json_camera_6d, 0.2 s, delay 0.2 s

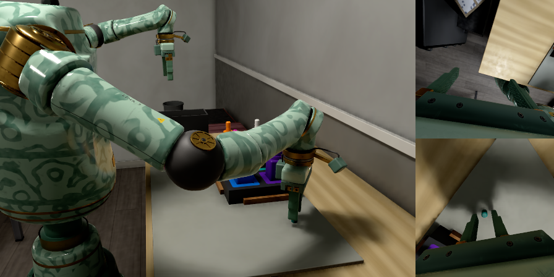R 198 163 771, 2 95 32, -42 30 -86, 30. L -155 -247 1319, 3 94 33, 24 31 -92, 110. Base. Camera 449, -2 -94 -33
{"right": {"position": [0.198, 0.163, 0.771], "rotation": [0.909, 0.118, -0.400, -0.417, 0.300, -0.858], "gripper": 0.030}, "left": {"position": [-0.155, -0.247, 1.319], "rotation": [0.969, -0.105, 0.222, 0.244, 0.311, -0.919], "gripper": 0.110}, "base": [0.000, 0.000, 0.000]}

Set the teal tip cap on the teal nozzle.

{"right": {"position": [0.199, 0.175, 0.776], "rotation": [0.909, 0.120, -0.399, -0.416, 0.301, -0.858], "gripper": 0.030}, "left": {"position": [-0.154, -0.247, 1.319], "rotation": [0.969, -0.105, 0.222, 0.244, 0.311, -0.919], "gripper": 0.110}, "base": [0.000, 0.000, 0.000]}
